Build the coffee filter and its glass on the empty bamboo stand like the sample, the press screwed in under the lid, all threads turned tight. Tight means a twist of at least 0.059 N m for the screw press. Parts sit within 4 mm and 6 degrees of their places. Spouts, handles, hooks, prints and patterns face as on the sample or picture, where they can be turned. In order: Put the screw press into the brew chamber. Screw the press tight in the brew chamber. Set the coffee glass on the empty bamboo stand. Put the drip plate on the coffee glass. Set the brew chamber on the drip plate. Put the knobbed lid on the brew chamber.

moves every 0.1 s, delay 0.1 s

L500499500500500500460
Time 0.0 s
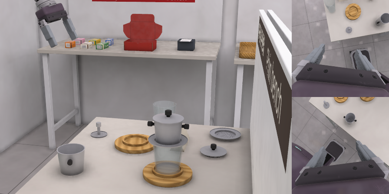C517 R395556496532590529559505419094e323462491 L429559606541590485446511417094e359463588

L501502498500500501460
L504507495501500502460
L509516490502501503473
R500499499 L514526485502501505500
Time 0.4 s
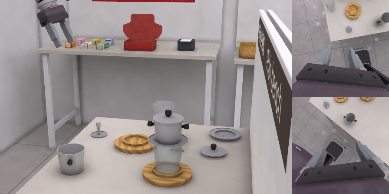C517 R395556496532590529559505419094e323462491 L431563604538592487445511417035e363464589

L519533480502501507500
L522536478503502508500
L522538477504502508500
L522539477503501508500
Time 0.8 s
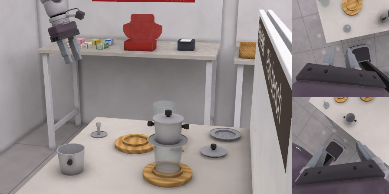C517 R395556496532590528559505419094e323462491 L440579595526596490442508419035e382470590

L522539476503501508500
L522538476503502508500
L521538476503502508500
L521539476503501508500
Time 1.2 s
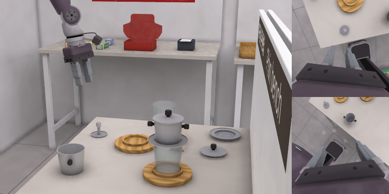C517 R395556495532590528559505419094e323462491 L450597584512599495439503421035e402483585

L520537478503501507500
L519534480503502507500
L515526484502501505500
L509516489501500503500
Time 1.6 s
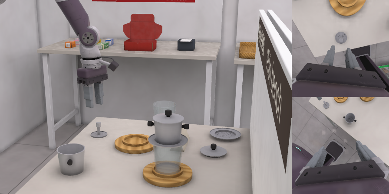C517 R396556495532590529559505419094e323462491 L458611576501600499438500422035e415499579

L504508495
hold
hold
L499499500
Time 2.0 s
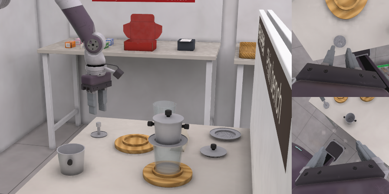C517 R395556495532590529559505419094e323462491 L459614575500600500438500422035e417501578

hold
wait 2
L498498500
hold
hold
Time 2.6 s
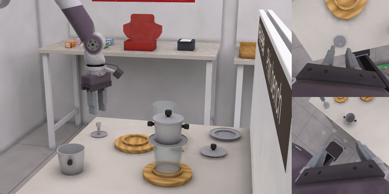C517 R395556495532590529559505419094e323462491 L459613575500600500438500422035e416501578

L499500500
L499503500
L500508501
L500516501501501500500
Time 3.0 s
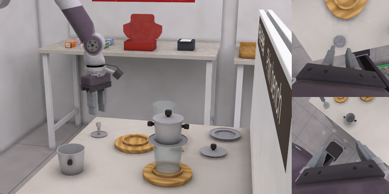C517 R395556495532590529559505419094e323462491 L459615575500600500438500422035e417502578

L500522501
L499521501
L499518501
L499513501
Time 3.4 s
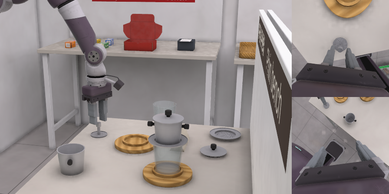C517 R396556495532590529559505419094e323462491 L459625575500600500437500422035e421510577

L499509500
L499504500
hold
hold
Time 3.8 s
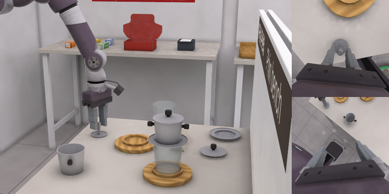C517 R395556495532590529559505419094e323462491 L459628575500600500437500422035e422512577

hold
L499499500500500500465
hold
hold
hold
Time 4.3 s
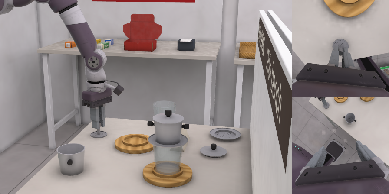C517 R395556495532590529559505419094e323462491 L459628575500600500437500422016e422512577

L499496499
L499491499
L498485493500501500500
L496480482500503500500
L493480470500505500500
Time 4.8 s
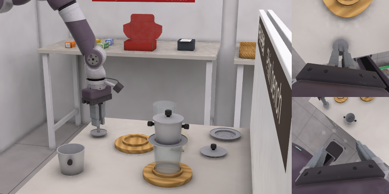C517 R396556496532590529559505419094e323462491 L459623573500600501436500423016e419507575

L491482460500506500500
L490482455500507500500
L490481454499507501500
L490480455499507501500
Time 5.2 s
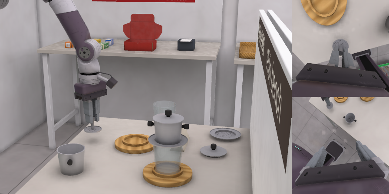C517 R395556495532590529559505419094e323462491 L455615555500600501429501430016e414501564

L491479456499507500500
L491481454499507500500
L490485453499507500500
L490492456500507500500
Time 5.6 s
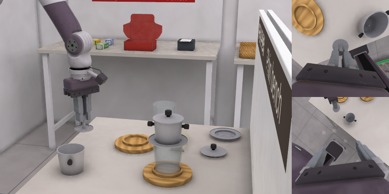C517 R395556495532590529559505419094e323462491 L451607535500600501422501438016e408498553

L491497459500507500500
L493501467499505500500
L495502478499503500500
L497501489499502500500
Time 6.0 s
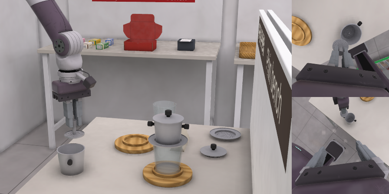C517 R395556495532590529559505419094e323462491 L448606519500600501417501445016e406500545

hold
hold
hold
hold
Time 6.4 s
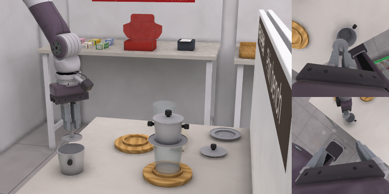C517 R395556495532590529559505419094e323462491 L447607517500600501416500446016e406501545

hold
L500500501
hold
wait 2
L499499497
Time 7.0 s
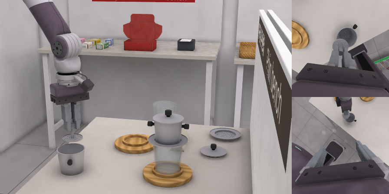C517 R395556495532590529559505419094e323462491 L448607518500600501416500446016e406501545

L499499493
L499500487
L499500482
L499500484
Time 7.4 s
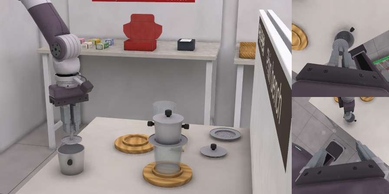C517 R395556495532590529559505419094e323462491 L448607512500600501416500446016e405503541

L499501490
L499505496
L500511500
L500520501
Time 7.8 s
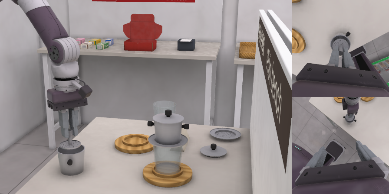C517 R395556495532590529559505419094e323462491 L448610509500600501416500446016e406506539

L499527501
L499524500
L499518501
L499513501
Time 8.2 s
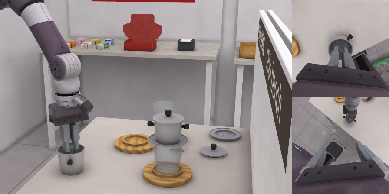C517 R396556495532590529559505419094e323462491 L448621509500600501416500446016e408514538

L499509501
L499505501
hold
hold
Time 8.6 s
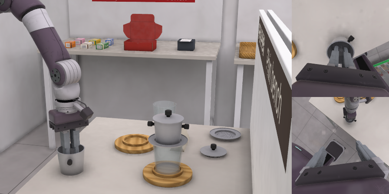C517 R395556495532590529559505419094e323462491 L448623509500600501416500446016e409516537

L499503501500508500500
L499504501500518500500
L499505501500534500500
L499505501500548500500
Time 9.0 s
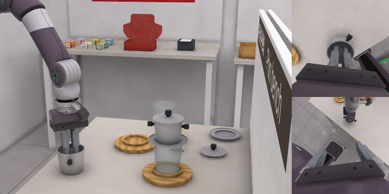C517 R395556495532590529559505419094e323462491 L448623509500600500404500471016e409516537

L499505501500554500500
L499505501501555500500
L499505501501555500500
L499505501500555500500
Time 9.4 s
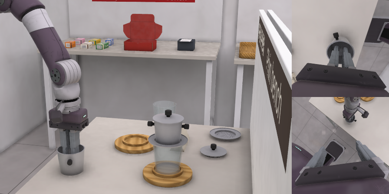C517 R395556495532590529559505419094e323462491 L448623509500600500414500551016e409516537

L499505501500555500500
L499505501501555499500
L499505501501555499500
L499504501501555500500
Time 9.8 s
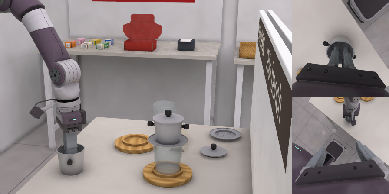C517 R395556495532590529559505419094e323462491 L448623509501600500480500598016e409516538

L499504501501555500500
L499504501501555500500
L499504501501555500500
L499504501501555500500
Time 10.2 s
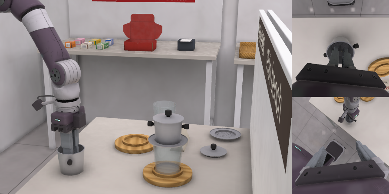C517 R395556495532590529559505419094e323462491 L448623509501600499559500581016e409516538

L499504501501555500500
L499504501501555500500
L499504501501555500500
L499504501501555500500
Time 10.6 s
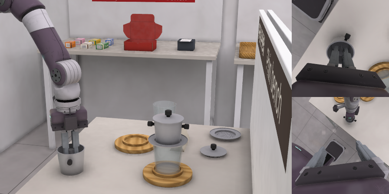C517 R395556495532590529559505419094e323462491 L448623509500600499599500510016e409516538

L499504501501555500500
L499504501501555499500
L499504501501555499500
L499504501501555500500
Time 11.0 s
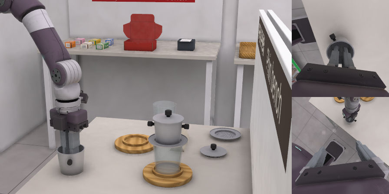C517 R395556495532590529559505419094e323462491 L448623509500600500575500433016e409516538

L499504501500555500500
L499503501500553500500
L499501501500540500500
L499499501500525500511
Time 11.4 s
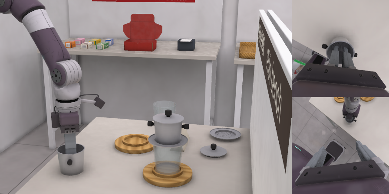C517 R395556495532590529559505419094e323462491 L448623509499600500510500401016e409516538

L499498501500512500500
hold
hold
L499499501500499499500
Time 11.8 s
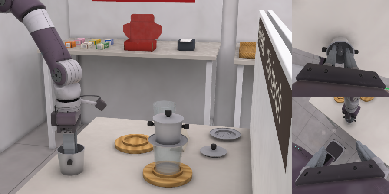C517 R395556495532590529559505419094e323462491 L448623509499600500500500400027e409516538

L499499501500492500500
Re501501500 L499499501500482500500e503498498
L500500501500467500500
L499500500500453500500
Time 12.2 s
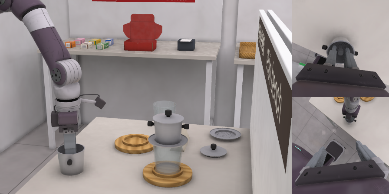C517 R396556495532590529559505419094e323462491 L448623509499600500528500404027e409515537

L499499500499446500500
L499499501499445500500
L499499501500445500500
L500499501500446500500
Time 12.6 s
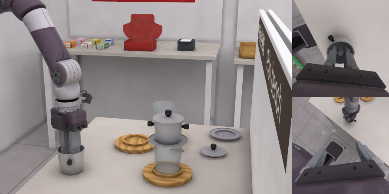C517 R395556495532590529559505419094e323462491 L448623509500600500590500456027e409515537

L500499501499446500500
L499499501499445500500
L499499500499445501500
L499499500500446501500
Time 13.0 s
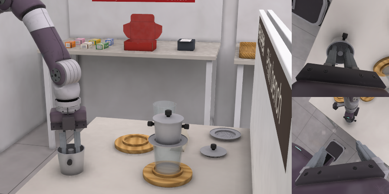C517 R395556495532590529559505419094e323462491 L448623509500600499593500536027e409515538

L499499501500446500500
L499499501499445500500
L499499501499445500500
L500499501500445500500
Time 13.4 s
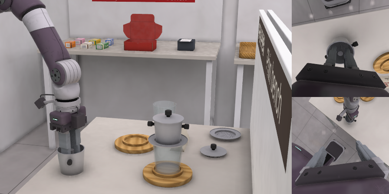C517 R395556495532590529559505419094e323462491 L448623509500600500536500593027e409515538

L500499500500446500500
L499500501499445500500
L499500501499445500500
L499499501499446500500
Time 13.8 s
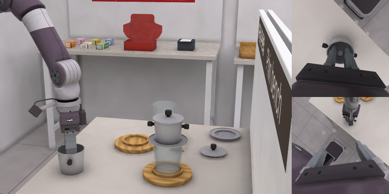C517 R395556495532590529559505419094e323462491 L448623509500600500454500589027e409515537

L499499501499446500500
L499499501499446500500
L499499501500446500500
L499499500500445500500
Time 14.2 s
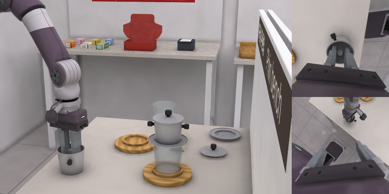C517 R395556495532590529559505419094e323462491 L448623509500600501404500527027e409515537

L499499500499445500500
L500499501499448500500
L500499501500461500500
L499500501500476500500
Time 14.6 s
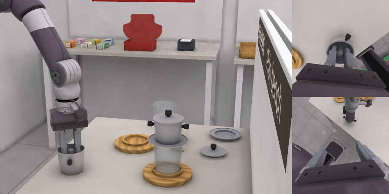C517 R395556495532590529559505419094e323462491 L448623509500600501411500455027e409516537

L499500501500488500500
L499499501
hold
L499499501500500500473
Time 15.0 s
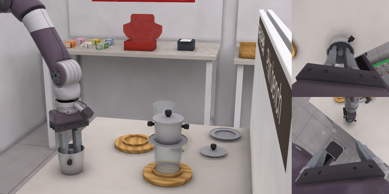C517 R395556495532590529559505419094e323462491 L448623509500600501416500446027e409516537

hold
hold
hold
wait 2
L499502500500508500500
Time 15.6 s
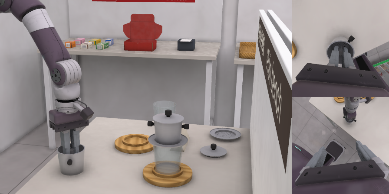C517 R395556495532590529559505419094e323462491 L448623509500600501416500446016e409516537

L499505500500519500500
L499505501500534500500
L499505501500548500500
R500500500 L499505501500554500500
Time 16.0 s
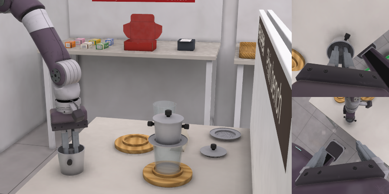C517 R395556495532590529559505419094e323462491 L448623509500600500400500491016e409516537

L499505501500555500500
L499505501501555500500
L499505501501555499500
L499505501500555500500
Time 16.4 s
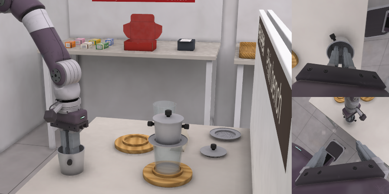C517 R395556495532590529559505419094e323462491 L448623509501600500426500568016e409516538

L499505501501555500500
L499505501501555500500
L499505501501556500500
L498505501500555500500
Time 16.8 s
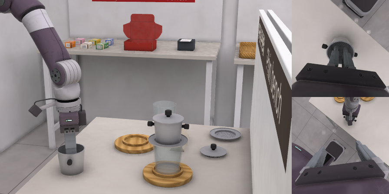C517 R395556495532590529559505419094e323462491 L448623509500600500501500600016e409516538

L498505501500555500500
L498505501501555500500
L498505501501555500500
L499505501501555500500
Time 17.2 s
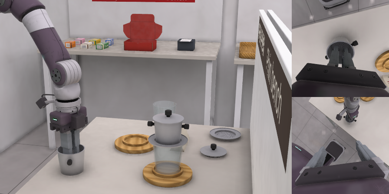C517 R395556495532590529559505419094e323462491 L448623509500600499574500567016e409516538

Re500501500 L499505501501555500500e503501498
L499505501501555500500
L499505501501555500500
L499505501500555500500
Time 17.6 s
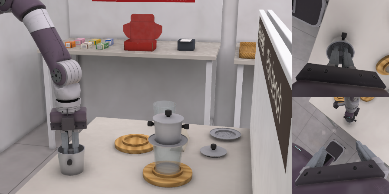C517 R395556495532590529559505419094e323462491 L448623509500600500599500489016e409516537

L499505501500555500500
L499504501501555499500
L499504501501555499500
L499504501500555500500
